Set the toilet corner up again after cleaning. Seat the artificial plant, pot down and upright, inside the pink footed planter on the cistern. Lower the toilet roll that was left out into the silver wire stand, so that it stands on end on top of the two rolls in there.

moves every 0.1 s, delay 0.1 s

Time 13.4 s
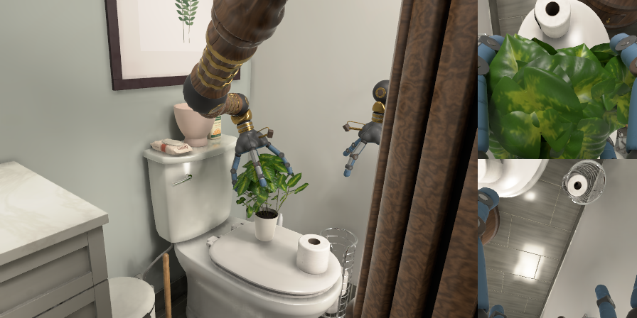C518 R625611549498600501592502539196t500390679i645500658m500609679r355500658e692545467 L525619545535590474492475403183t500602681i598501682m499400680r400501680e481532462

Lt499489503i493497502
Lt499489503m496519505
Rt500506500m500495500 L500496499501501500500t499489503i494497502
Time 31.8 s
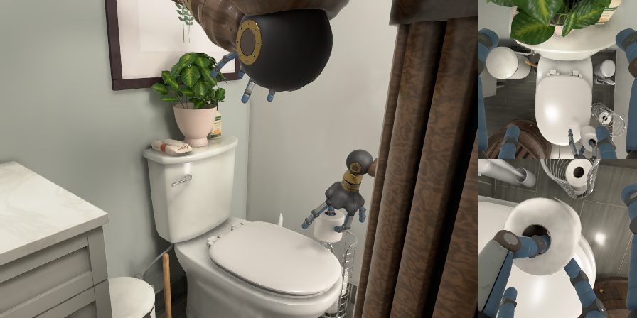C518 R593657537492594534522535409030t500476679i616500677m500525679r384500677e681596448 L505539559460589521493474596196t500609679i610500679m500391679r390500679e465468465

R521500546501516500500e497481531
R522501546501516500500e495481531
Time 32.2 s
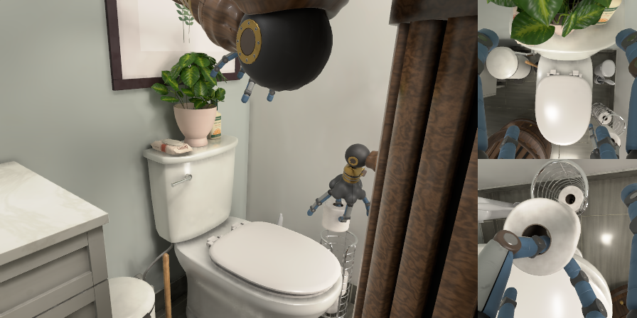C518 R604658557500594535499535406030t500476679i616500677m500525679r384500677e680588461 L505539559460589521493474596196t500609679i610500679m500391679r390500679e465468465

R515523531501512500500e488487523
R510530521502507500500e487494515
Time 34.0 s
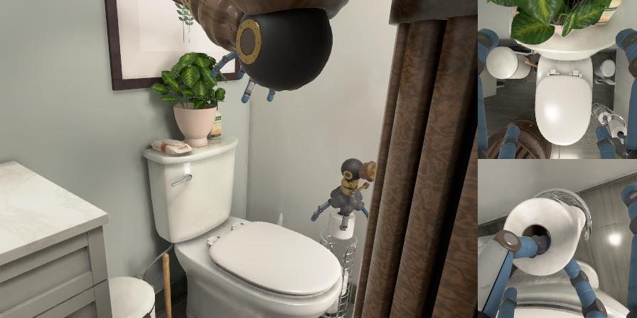C518 R612676572507593535481536408030t500476679i616500677m500525679r384500677e672585470 L505539559460589521493474596196t500609679i610500679m500391679r390500679e465468465

R500504499
R500511499
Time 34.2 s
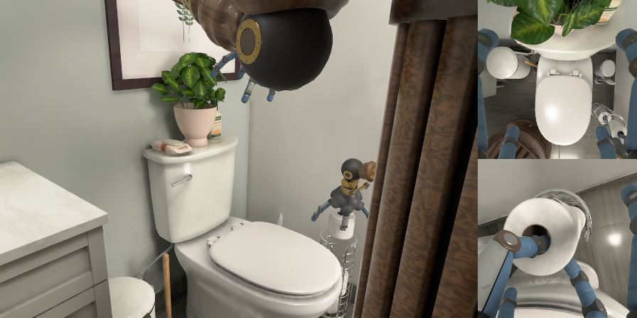C518 R612676572507593535481536408030t500476679i616500677m500525679r384500677e672585470 L505539559460589521493474596196t500609679i610500679m500391679r390500679e465468465

R499520499e494496508
R499527499e492494511
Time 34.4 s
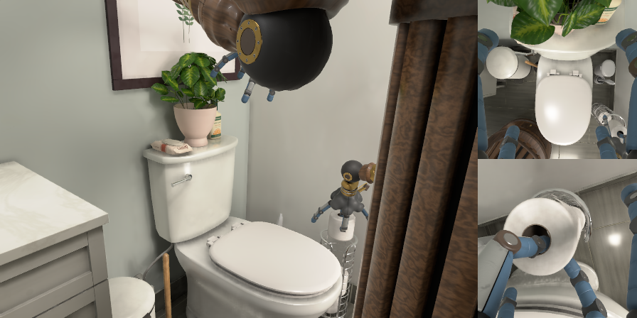C518 R612679572507593535481536408030t500476679i616500677m500525679r384500677e671586469 L505539559460589521493474596196t500609679i610500679m500391679r390500679e465468465

R501530500e487500507
R500532499
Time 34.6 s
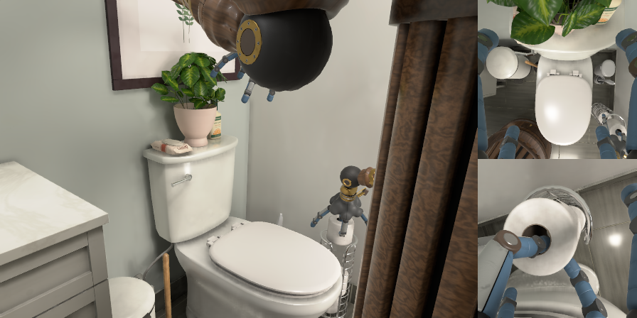C518 R612685572508593535481536408030t500476679i616500677m500525679r384500677e670585472 L505539559460589521493474596196t500609679i610500679m500391679r390500679e465468465

R500532499
R500531499
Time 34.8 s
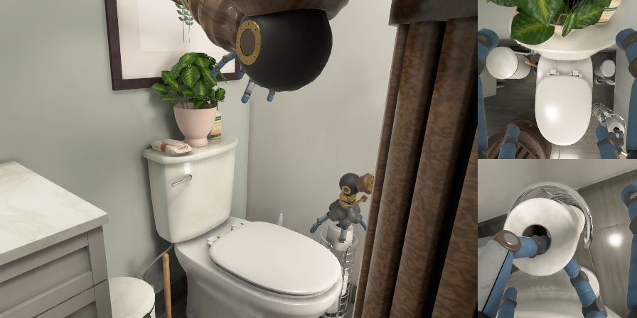C518 R612693572508594535481535408030t500476679i616500677m500525679r384500677e667586472 L505539559460589521493474596196t500609679i610500679m500391679r390500679e465468465

R500531499
R500531498
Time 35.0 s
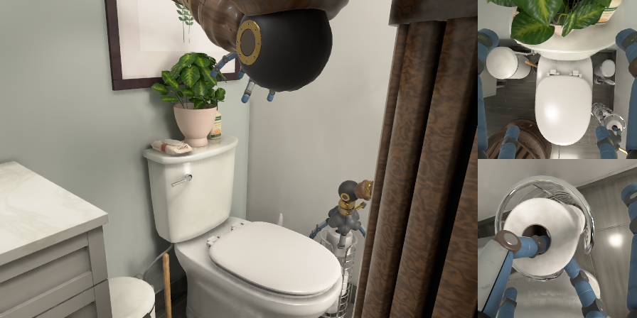C518 R612700573508594534481535408030t500476679i616500677m500525679r384500677e663587473 L505539559460589521493474596196t500609679i610500679m500391679r390500679e465468465

R500531498
R500530499
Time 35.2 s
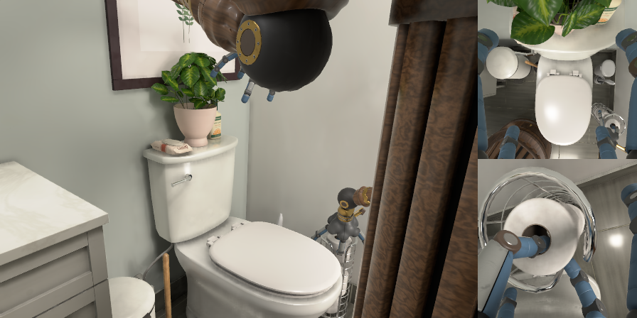C518 R612707572507594534481535408030t500476679i616500677m500525679r384500677e658588473 L505539559460589521493474596196t500609679i610500679m500391679r390500679e465468465

R500527499
R499523499
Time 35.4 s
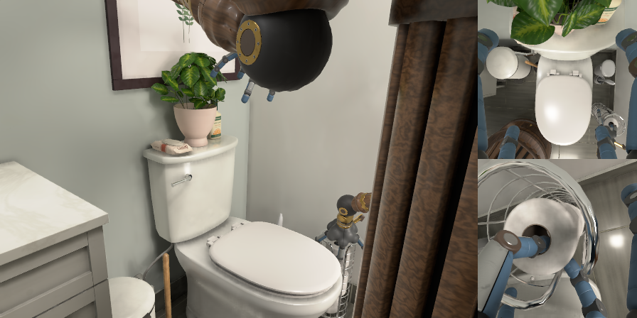C518 R612714572507594534481535408030t500476679i616500677m500525679r384500677e652589474 L505539559460589521493474596196t500609679i610500679m500391679r390500679e465468465

R499516499
R500509498
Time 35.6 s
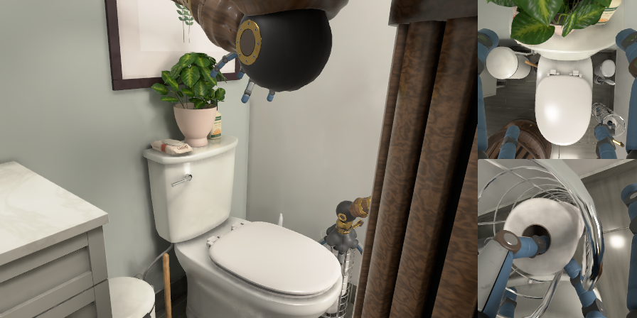C518 R612719572507594534481535408030t500476679i616500677m500525679r384500677e646589475 L505539559460589521493474596196t500609679i610500679m500391679r390500679e465468465

R501506499501500500500
R500505499
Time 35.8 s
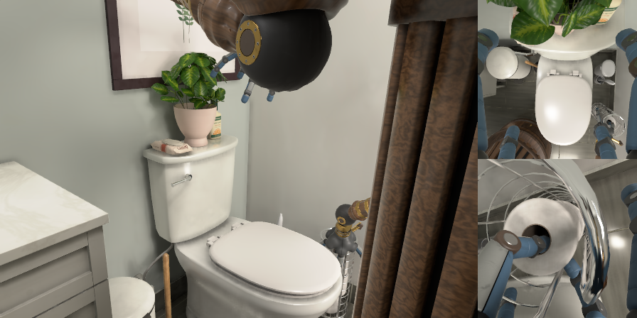C518 R612723572507594535481535408030t500476679i616500677m500525679r384500677e642589476 L505539559460589521493474596196t500609679i610500679m500391679r390500679e465468465

R500502498
hold
